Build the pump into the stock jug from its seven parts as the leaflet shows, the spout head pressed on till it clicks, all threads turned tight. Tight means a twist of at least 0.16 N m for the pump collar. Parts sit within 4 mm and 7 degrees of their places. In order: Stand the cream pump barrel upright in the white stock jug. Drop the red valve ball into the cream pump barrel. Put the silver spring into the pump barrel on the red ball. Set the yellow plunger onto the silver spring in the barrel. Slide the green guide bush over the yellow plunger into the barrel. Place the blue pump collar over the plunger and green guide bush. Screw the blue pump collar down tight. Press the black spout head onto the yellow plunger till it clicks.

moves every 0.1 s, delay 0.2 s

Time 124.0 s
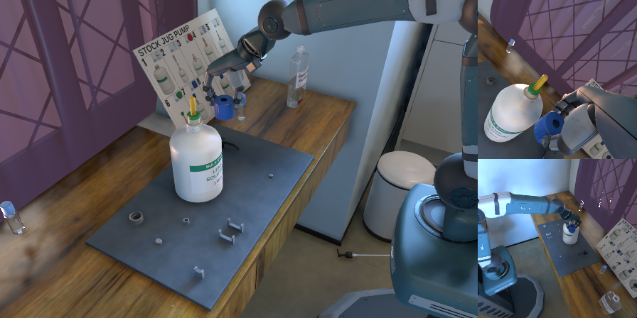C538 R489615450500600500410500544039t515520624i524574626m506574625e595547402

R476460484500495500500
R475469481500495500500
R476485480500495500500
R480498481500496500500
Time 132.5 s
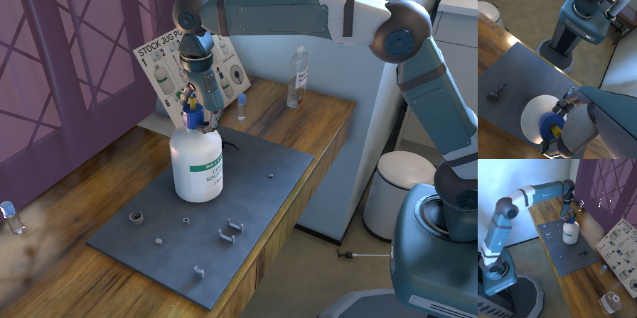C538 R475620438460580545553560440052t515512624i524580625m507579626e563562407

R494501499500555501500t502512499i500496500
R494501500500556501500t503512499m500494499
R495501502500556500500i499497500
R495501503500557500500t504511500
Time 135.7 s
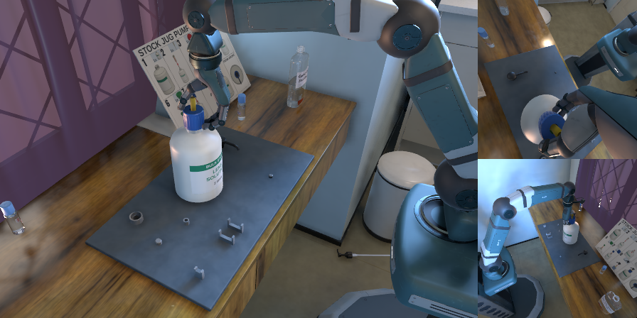C538 R475621438440580508579560490052t515512624i524580625m507580625e568559407

Rt500498500i500502500m500502500
Rt500498500i500502500m500503500
hold
hold
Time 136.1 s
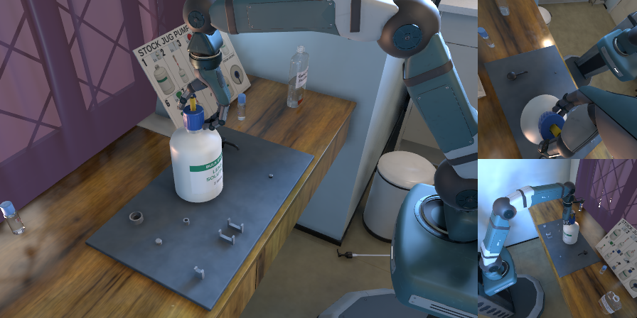C538 R475621438440580508579560490055t515511624i524582626m507581626e568559407

R500500500500494500500t500497500i500504500m500503500
R500500502500483500500
R500500504500470500500t500496500i499506500m500505500
R499500505500459500500t500498500i500503500
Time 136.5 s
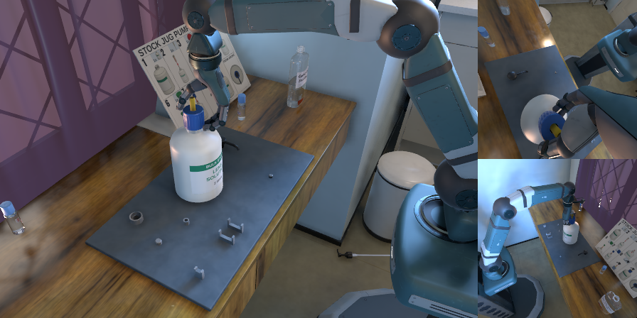C538 R475621438440580504580560495060t515509625i524585626m507584626e568559408

R498500505500452500500i500501500
R497500505500449501500
R497499505500448501500
R496500504500447500500
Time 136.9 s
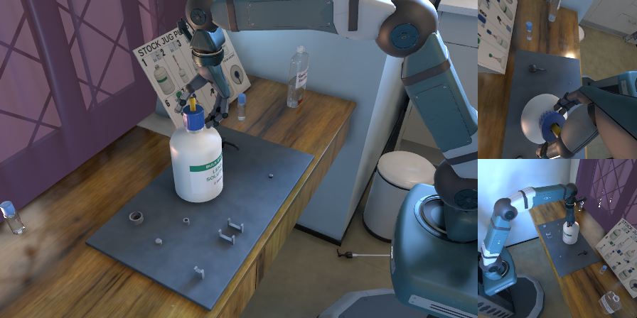C538 R475621439448580469569560540067t515506625i524588626m507588626e567560410

R495500503500446500500
R494501501500446500500
R495500500500446500500
R494500500500445501500
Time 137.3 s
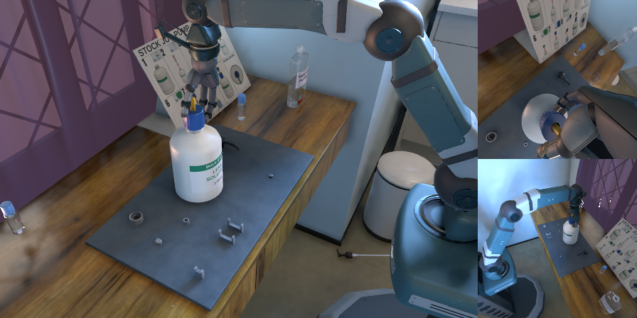C538 R474621439484580442522560577066t515506625i524588626m507588626e562565414

R494500499500444501500
R495500497500443500500
R496500496500443500500
R496500495500442500500
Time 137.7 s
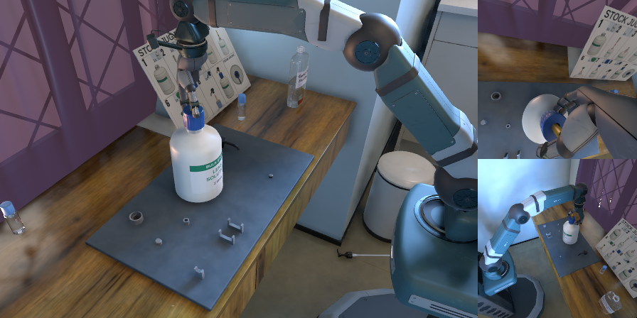C538 R474621439529580447461560570067t515506625i524588626m507588626e555572416

R497500494500442500500
R498500493500442500500
R500500494500442500500
R502500494500442500500
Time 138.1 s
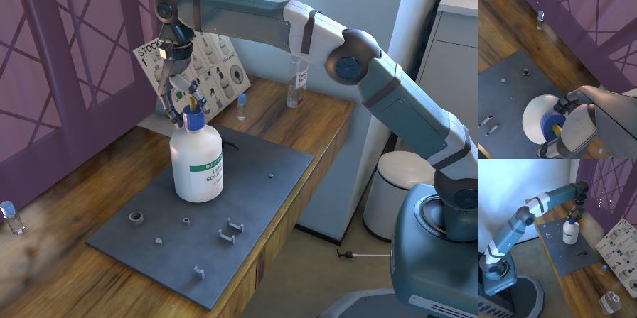C538 R473621438558580486422560518067t515506625i524588626m507588626e549578415

R503500494500441500500
R504499494500441500500
R504499496500442500500
R505500497500443500500
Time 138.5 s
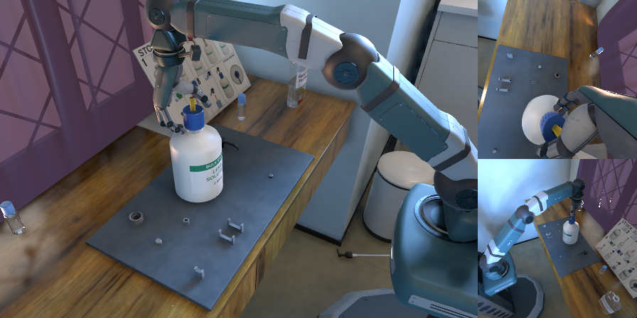C538 R474621438549580534434560455067t515506625i524588626m507588626e550575411

R506500498500443500500
R507500499500443499500
R506499500500444499500
R505500501500445500500
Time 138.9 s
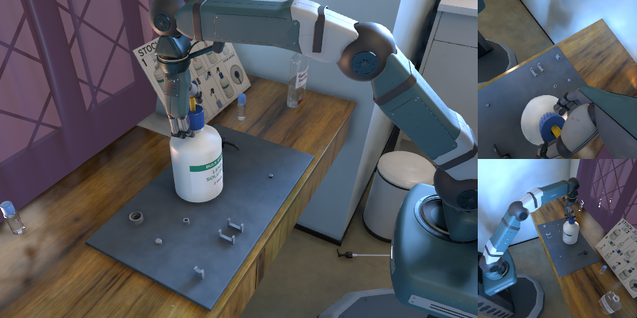C538 R474621438508580560488560421067t515506625i524588626m507588626e557567408

R506500502500446500500t500502500m499499500
R506500504500447500500t500508500i499497500m499496499
R504500504500452500500t500504500i500499500m500498499
R502500503500462500500t500514499i499493500m500493499
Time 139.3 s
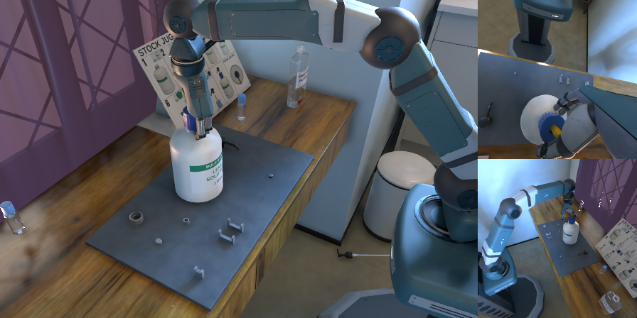C538 R475621438464580548547560436066t515507625i524588626m506587626e564561406

R501500502500475500500t499498500i500496500m500495500
R500500501500488499500t499498500i500496500
Rt499502500i500499500m500500501
R500500500500500500500t500518498i500493499m500494499
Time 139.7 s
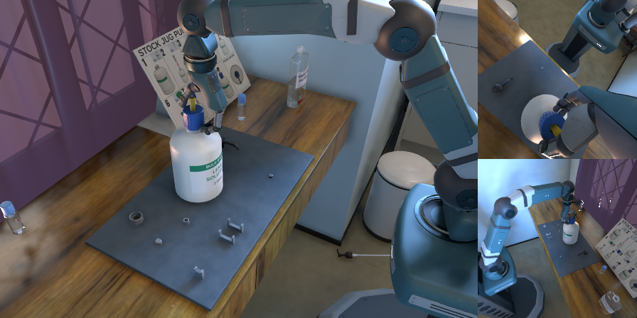C538 R475621438446580527571561465056t516510625i523583626m506581625e567560407

Rt500514499i500495500m500496500
Rt501513499i500494500m500494499
Rt501514499i499494500m500494499
Rt501516498i499492499
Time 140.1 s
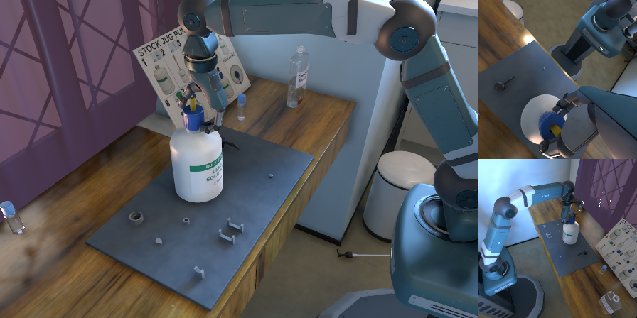C538 R475621438446580526572560466053t515512625i524581626m506580625e567560407

Rt502517498m500493499
Rt502519497
Rt502520497i500492499m500492498
R500501499500506500500
R499501498500517500500t502518497
R498501497500531500500t502517498i499494499m500493498
R497501496500543500500t503516499i499494500m500494499
